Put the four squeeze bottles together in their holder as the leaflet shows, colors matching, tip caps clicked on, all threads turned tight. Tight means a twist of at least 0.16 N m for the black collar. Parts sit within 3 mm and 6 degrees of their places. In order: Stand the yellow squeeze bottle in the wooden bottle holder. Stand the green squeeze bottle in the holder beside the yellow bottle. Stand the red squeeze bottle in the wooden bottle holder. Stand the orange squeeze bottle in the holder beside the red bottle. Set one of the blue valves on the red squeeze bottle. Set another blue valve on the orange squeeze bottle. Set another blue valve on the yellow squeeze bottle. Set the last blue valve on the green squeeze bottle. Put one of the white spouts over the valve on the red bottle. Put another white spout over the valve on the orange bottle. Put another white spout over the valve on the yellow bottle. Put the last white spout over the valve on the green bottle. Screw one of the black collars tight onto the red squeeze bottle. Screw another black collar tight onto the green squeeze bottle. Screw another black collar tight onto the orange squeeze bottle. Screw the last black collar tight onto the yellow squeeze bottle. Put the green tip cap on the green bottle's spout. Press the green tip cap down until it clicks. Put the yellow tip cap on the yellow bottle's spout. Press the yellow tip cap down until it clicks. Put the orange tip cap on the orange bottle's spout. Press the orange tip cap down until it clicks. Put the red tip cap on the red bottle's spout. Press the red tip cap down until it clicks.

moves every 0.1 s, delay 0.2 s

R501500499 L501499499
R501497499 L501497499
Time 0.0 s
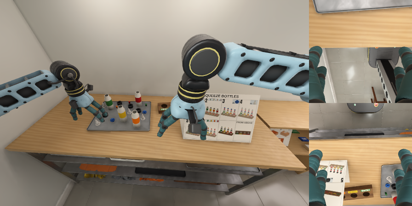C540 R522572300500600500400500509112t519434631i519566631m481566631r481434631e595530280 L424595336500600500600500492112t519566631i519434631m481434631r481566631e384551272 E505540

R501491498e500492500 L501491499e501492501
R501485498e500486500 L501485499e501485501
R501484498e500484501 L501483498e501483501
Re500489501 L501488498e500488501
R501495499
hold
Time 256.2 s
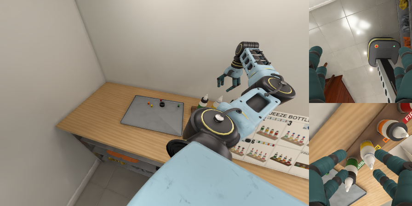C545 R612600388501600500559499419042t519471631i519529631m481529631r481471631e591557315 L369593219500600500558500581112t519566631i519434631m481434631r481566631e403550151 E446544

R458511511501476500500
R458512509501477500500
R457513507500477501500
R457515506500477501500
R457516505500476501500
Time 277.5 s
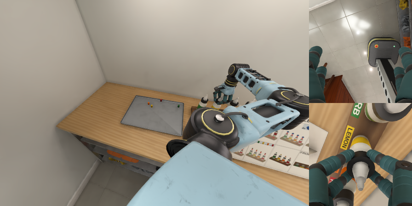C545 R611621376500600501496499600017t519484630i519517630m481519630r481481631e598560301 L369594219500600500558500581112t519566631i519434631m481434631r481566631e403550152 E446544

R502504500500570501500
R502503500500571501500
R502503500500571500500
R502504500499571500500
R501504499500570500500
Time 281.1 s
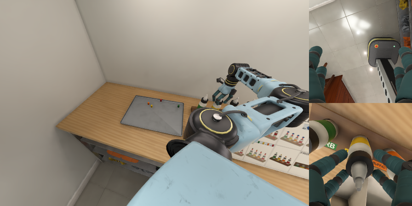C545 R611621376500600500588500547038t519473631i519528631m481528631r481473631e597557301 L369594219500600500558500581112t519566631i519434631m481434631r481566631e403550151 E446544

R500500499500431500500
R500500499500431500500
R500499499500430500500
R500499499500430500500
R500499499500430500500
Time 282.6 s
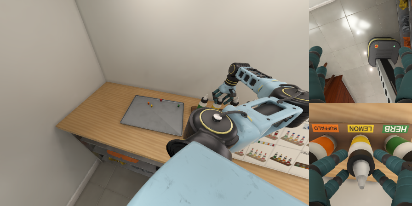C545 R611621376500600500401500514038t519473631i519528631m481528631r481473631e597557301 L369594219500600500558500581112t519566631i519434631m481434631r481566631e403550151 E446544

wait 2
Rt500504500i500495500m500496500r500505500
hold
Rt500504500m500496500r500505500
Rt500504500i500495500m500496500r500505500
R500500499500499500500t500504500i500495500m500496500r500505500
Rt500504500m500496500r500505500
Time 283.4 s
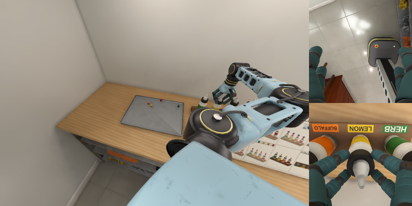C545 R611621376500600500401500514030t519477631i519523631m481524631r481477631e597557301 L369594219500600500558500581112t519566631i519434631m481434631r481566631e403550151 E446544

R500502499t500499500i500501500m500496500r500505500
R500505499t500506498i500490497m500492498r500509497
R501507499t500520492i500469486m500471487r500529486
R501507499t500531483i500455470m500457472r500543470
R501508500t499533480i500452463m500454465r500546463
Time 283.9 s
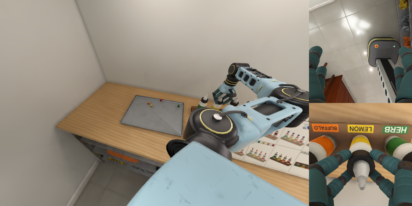C545 R611621376500600500401500513024t519480630i519520631m481520631r481482631e597558302 L369594219500600500558500581112t519566631i519434631m481434631r481566631e403550152 E446544

R501509500t499531482i500453464m500456467
R501510500500508500500i500454465
R501510500499521500500m500457467r500545465
R501510500499538500500
R501510500499553500500
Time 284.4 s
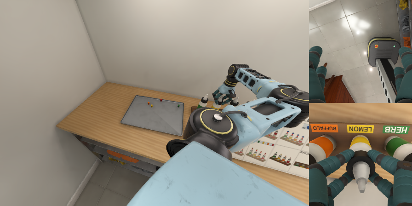C545 R611622377500600501402499518018t520484629i519518630m481517629r481484630e598558303 L369594220500600500558500581112t519566631i519434631m481434631r481566631e403550153 E446544

R501510500499564500500
R501510500499569500500
R502511501499570500500
R501511501499570500500
R501511501500570500500
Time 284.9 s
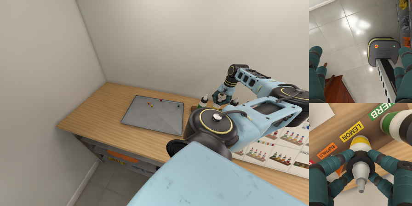C545 R611622377500600501445500584018t520484629i519518630m481516629r481484630e598557303 L369594220500600500558500581112t519566631i519434631m481434631r481566631e403550153 E446544

R501510501500571501500
R502511501500571501500
R502511501499571501500
R502511501499570501500
R501511501499570501500
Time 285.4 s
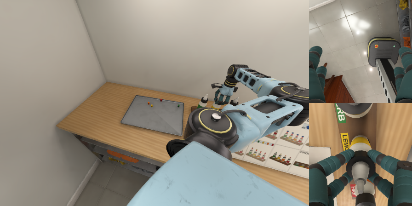C545 R611622377500600501543499590018t520484629i519518630m481516629r481484630e598556303 L370594220500600500558500581112t519566631i519434631m481434631r481566631e403550153 E446544

R501511501500570500500
R502511501500571500500
R502511501500571501500
R502511502500571501500
R501511502499571501500
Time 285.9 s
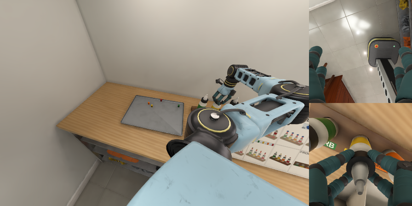C545 R611622377501600501599499511018t520484629i519518630m481516629r481484630e598554304 L370594220500600500558500581112t519566631i519434631m481434631r481566631e404550153 E446544

R501511502499571501500
R501511502500565501500
R501511501500555500500
R502511501500539500500
R501511501499523501500
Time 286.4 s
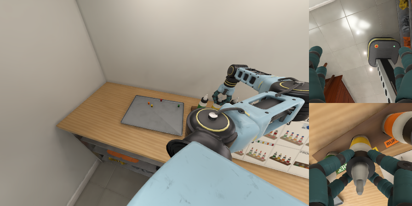C545 R611622377501600500564500423018t520484629i519518630m481516629r481484630e597552304 L370594220500600500558500581112t519566631i519434631m481434631r481566631e404550153 E446544

hold
hold
R502511501
R502511501500501500500
hold
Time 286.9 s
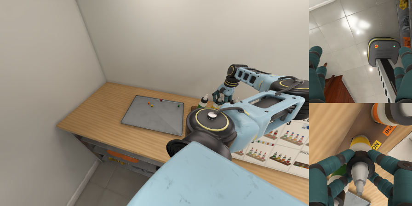C545 R611622377500600500542500409018t520484629i519518630m481516629r481484630e597552305 L370594220500600500558500581112t519566631i519434631m481434631r481566631e404550153 E446544

hold
R502498502t499523488i500463477m500465478r500537476
R502494502t499508497i500486495m500487495r500514495
R502494502t500499500i500501500m500501500r500499500
R501494499500498500500t500497500i500503500m500503500r500497500
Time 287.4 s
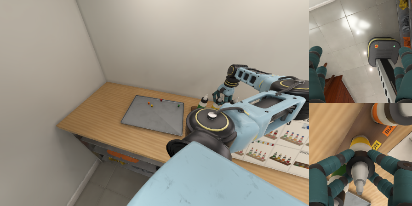C545 R611622377501600500542500409018t520484629i519518630m481516629r481483630e597551304 L370594220500600500558500581112t519566631i519434631m481434631r481566631e403550152 E446544

R500496498500487500500t500496500i500504500m500504500r500496500
R499497497500472500500t499493501i500506500m500507500r500492500
R500499499500454500500t499491502i500507501m500508501r500491501
R500500499500441500500t498494502i500505501r500493501
R501501500500434500500i500502501m500503501r500497501
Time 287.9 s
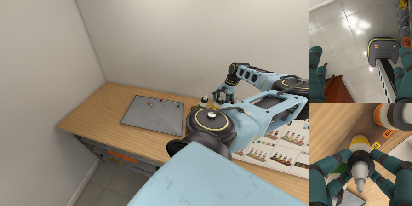C545 R611620376500600500558499419031t520477630i519524630m481523630r481477630e596551303 L369593219500600500558500581112t519566631i519434631m481434631r481566631e403550152 E446544

R500500499500431501500t499500500
R500500499500430501500
R500499498500432500500
R500499499500438500500
R500499499500448500500
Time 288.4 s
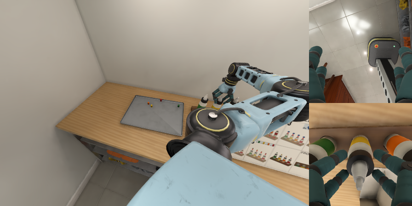C545 R611621376500600500600500502038t518473631i519527631m481527631r481472631e597552302 L369593219500600500558500581112t519566631i519434631m481434631r481566631e403550151 E446544

R500500499500466500500
hold
hold
hold
hold
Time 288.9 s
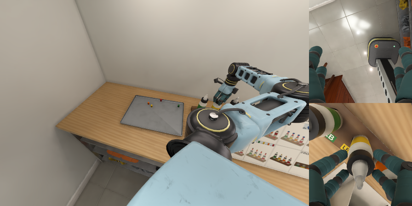C545 R611621376501600500582500557038t518473631i519527631m481527631r481472631e597553302 L369593219500600500558500581112t519566631i519434631m481434631r481566631e403550151 E446544

Rt500504500i500494500m500495500r500506500
hold
Rt500505500
Rt500504500i500494500m500496500r500506500
R501499499500499500500t500504500i500494500m500496500r500506500
Rt500504500i500494500m500496500
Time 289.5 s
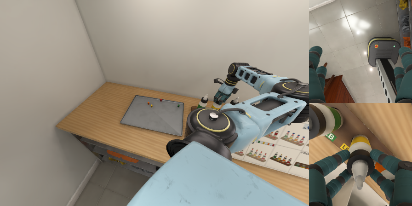C545 R611621376501600500582500557027t518478631i519521631m481522631r481478631e597553302 L369593219500600500558500581112t519566631i519434631m481434631r481566631e403550151 E446544

R501502499t500499500i500500499m500499500r500500499
R500505499t500513495i500478490m500480492r500522491
R500508499t500526487i500460475m500461478r500540476
R500509499t500535478i500451460m500452463r500550460
R501509500t500533480i500452461m500454464r500548461
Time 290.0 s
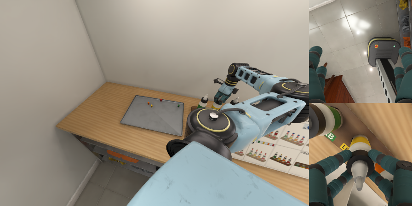C545 R611621376501600500582500557020t519482630i519518630m481518630r481482631e597553303 L369594219500600500558500581112t519566631i519434631m481434631r481566631e403550152 E446544

R501511500t499531482m500455465r500547462
R501513500500503501500i500453463
R501513500500514501500i500453462
R501513500499529501500
R501513501499546501500
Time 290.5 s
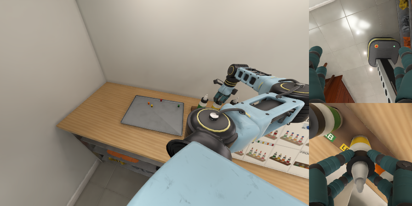C545 R612622377501600501584499554017t519484628i519517630m481517630r481484630e598554304 L370594220500600500558500581112t519566631i519434631m481434631r481566631e404550153 E446544

R501513502499559501500
R501513502500567501500
R501514502500568501500
R502513502500554501500
R502513502499536501500
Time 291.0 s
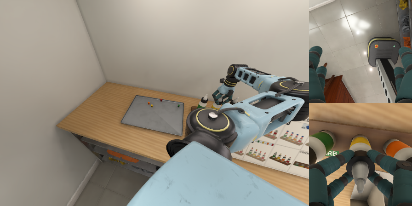C545 R612622377501600500597499478017t519484628i519517630m481517630r481484630e597552305 L370594220500600500558500581112t519566631i519434631m481434631r481566631e404550153 E446544

R502514502499523501500
R502514501500518501500
R502514501500517501500
R502513501500516501500
R502503503500500500500
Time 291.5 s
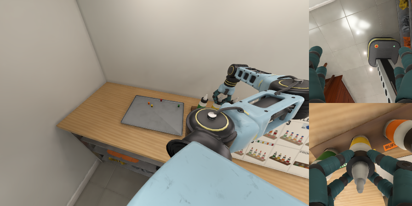C545 R612622377500600500582500443017t519484628i519517630m481517630r481484630e597551305 L370594220500600500558500581112t519566631i519434631m481434631r481566631e404550153 E446544

hold
hold
hold
hold
hold
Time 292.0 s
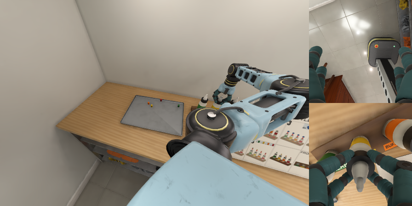C545 R611621377500600500582500443017t519484628i519517630m481517630r481484630e596551304 L369594219500600500558500581112t519566631i519434631m481434631r481566631e403550152 E446544

hold
R502506501
R502509501
R501512501
hold
R502513502
hold
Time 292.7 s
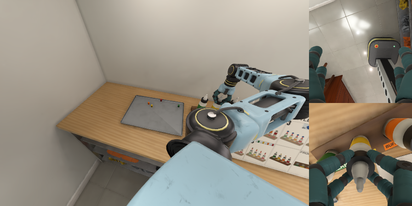C545 R612622377500600500582500442017t519484628i519517630m481517629r481484630e597551305 L370594220500600500558500581112t519566631i519434631m481434631r481566631e404550153 E446544

R502512502500503501500
R502512502500509501500
R502513502499513501500
R502513502499516500500
R502513502500517500500
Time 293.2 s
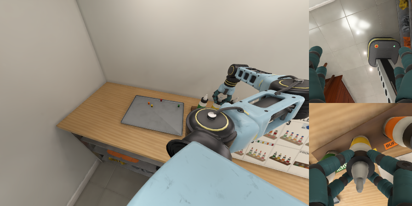C545 R612622377500600500577500437017t519484628i519517630m481517629r481484630e597551305 L370594220500600500558500581112t519566631i519434631m481434631r481566631e404550153 E446544

R502513502500518500500
R502512502500516501500
R502513502500512501500
R502513502500509500500
R502512502500507500500
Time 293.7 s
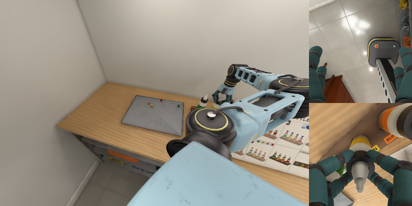C545 R612622377500600500562500422017t519484628i519517630m481517629r481484630e597551306 L370594220500600500558500581112t519566631i519434631m481434631r481566631e404550153 E446544

R502512502500506500500
R502513502500506501500
R502513502500506501500
R502513502500507500500
R502512502499507500500
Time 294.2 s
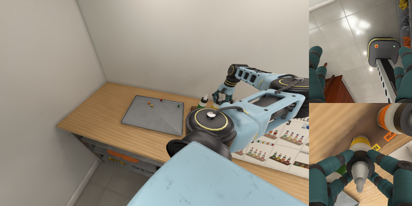C545 R612622377500600501557500418017t519484628i519517630m481517629r481484630e597550306 L370594220500600500558500581112t519566631i519434631m481434631r481566631e404550153 E446544

R502513502499507500500
R502513502500506501500
R502513502500506500500
R503513502500508500500
R503512502500510500500
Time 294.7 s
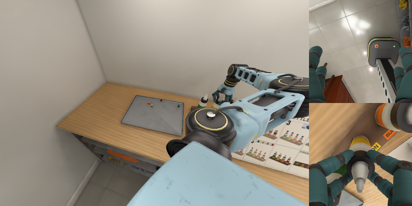C545 R612622377500600500551500414017t519484628i519517630m481517629r481484630e597550306 L370594220500600500558500581112t519566631i519434631m481434631r481566631e404550153 E446544

R502512502500510501500
hold
hold
hold
R502502503500500500500t499529483i500455465m500457467r500545465
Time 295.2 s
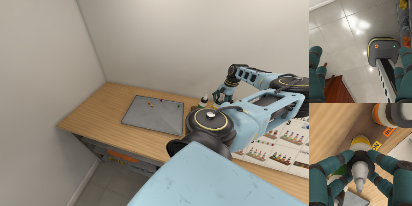C545 R612622377500600500543500410017t519484628i519517630m481517629r481484630e597550306 L370594220500600500558500581112t519566631i519434631m481434631r481566631e404550153 E446544

R502500502500502500500t500515494i500474488m500476489r500525488
R502499502t500499500i500501500m500501500r500499500
Rt500497500i500502500m500502500r500498500
Rt499496500i500504500m500504500r500497500
Rt499492501i500508500m500509500r500492500
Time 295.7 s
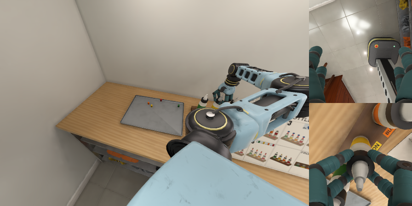C545 R611621377500600500542500409022t520481629i519519630m481519630r481481630e596549303 L369593219500600500558500581112t519566631i519434631m481434631r481566631e403550151 E446544

R500498499t499490502i500510501m500511501r500489501
R501491499t499490502i500510501m500511501r500489501
R500480500t500496501i500504501m500505501r500495501
R498465500500499500500i500501500m500501500r500499500
R494452503500497500500t500501500m500499500
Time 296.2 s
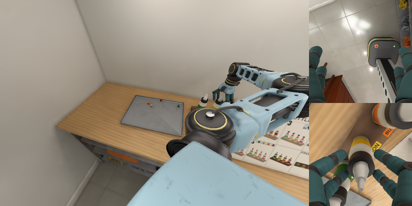C545 R611619377500600500542500409044t519470631i519530631m481530631r481470631e596548303 L369593219500600500558500581112t519566631i519434631m481434631r481566631e403550151 E446544

R485450510500491500500
R474456519500485500500
R465470526500480500500
R460484530500478500500
R458496529500477500500
